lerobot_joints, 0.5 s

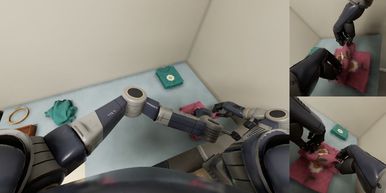R joints 85 20 -28 91 54 -103 -63, 345 -428 137, 2 19 -98, 92 39 9, 2, tips 16 47 122, 22 65 125, 4 63 124, -12 61 121, -27 63 109. L joints -42 65 -88 62 24 -71 93, 307 -328 138, 3 -13 -99, -91 42 -9, 1, tips 14 -38 123, 21 -53 126, 3 -56 125, -12 -47 120, -28 -50 109. Torso joints 682. Base. Head 0 58. Camera 102 -3 729, 53 0 -85, 0 -100 0
{"right_j1.pos": 84.6, "right_j2.pos": 20.1, "right_j3.pos": -28.0, "right_j4.pos": 90.9, "right_j5.pos": 54.3, "right_j6.pos": -102.8, "right_j7.pos": -62.6, "right_grip.pos": 2, "right_thumb_x.pos": 16.2, "right_thumb_y.pos": 47.3, "right_thumb_z.pos": 121.8, "right_index_x.pos": 21.6, "right_index_y.pos": 64.6, "right_index_z.pos": 125.0, "right_middle_x.pos": 4.2, "right_middle_y.pos": 63.4, "right_middle_z.pos": 124.3, "right_ring_x.pos": -12.1, "right_ring_y.pos": 61.2, "right_ring_z.pos": 121.5, "right_little_x.pos": -27.5, "right_little_y.pos": 63.2, "right_little_z.pos": 109.2, "left_j1.pos": -41.6, "left_j2.pos": 65.2, "left_j3.pos": -88.2, "left_j4.pos": 61.8, "left_j5.pos": 24.0, "left_j6.pos": -71.3, "left_j7.pos": 93.4, "left_grip.pos": 1, "left_thumb_x.pos": 13.6, "left_thumb_y.pos": -38.3, "left_thumb_z.pos": 123.5, "left_index_x.pos": 20.5, "left_index_y.pos": -53.0, "left_index_z.pos": 125.8, "left_middle_x.pos": 3.2, "left_middle_y.pos": -56.0, "left_middle_z.pos": 124.8, "left_ring_x.pos": -11.7, "left_ring_y.pos": -47.2, "left_ring_z.pos": 120.1, "left_little_x.pos": -28.0, "left_little_y.pos": -50.0, "left_little_z.pos": 109.4, "t1.pos": 682.5, "forward.pos": 0.0, "left.pos": 0.0, "turn_left.pos": 0.0, "pan.pos": -0.1, "tilt.pos": 58.0}

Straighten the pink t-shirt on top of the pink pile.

{"right_j1.pos": 82.1, "right_j2.pos": 22.3, "right_j3.pos": -28.0, "right_j4.pos": 92.3, "right_j5.pos": 55.5, "right_j6.pos": -103.0, "right_j7.pos": -58.2, "right_grip.pos": 0, "right_thumb_x.pos": 19.2, "right_thumb_y.pos": 69.9, "right_thumb_z.pos": 108.8, "right_index_x.pos": 20.7, "right_index_y.pos": 50.3, "right_index_z.pos": 120.4, "right_middle_x.pos": 4.4, "right_middle_y.pos": 56.9, "right_middle_z.pos": 121.8, "right_ring_x.pos": -12.1, "right_ring_y.pos": 61.1, "right_ring_z.pos": 121.4, "right_little_x.pos": -27.4, "right_little_y.pos": 63.2, "right_little_z.pos": 109.2, "left_j1.pos": -38.9, "left_j2.pos": 67.2, "left_j3.pos": -88.2, "left_j4.pos": 64.4, "left_j5.pos": 25.9, "left_j6.pos": -72.3, "left_j7.pos": 91.6, "left_grip.pos": 0, "left_thumb_x.pos": 18.7, "left_thumb_y.pos": -69.0, "left_thumb_z.pos": 108.5, "left_index_x.pos": 19.4, "left_index_y.pos": -34.0, "left_index_z.pos": 116.7, "left_middle_x.pos": 4.5, "left_middle_y.pos": -48.6, "left_middle_z.pos": 121.4, "left_ring_x.pos": -11.6, "left_ring_y.pos": -46.9, "left_ring_z.pos": 119.9, "left_little_x.pos": -27.9, "left_little_y.pos": -50.0, "left_little_z.pos": 109.4, "t1.pos": 683.8, "forward.pos": -0.2, "left.pos": 0.0, "turn_left.pos": 0.0, "pan.pos": -0.1, "tilt.pos": 58.0}
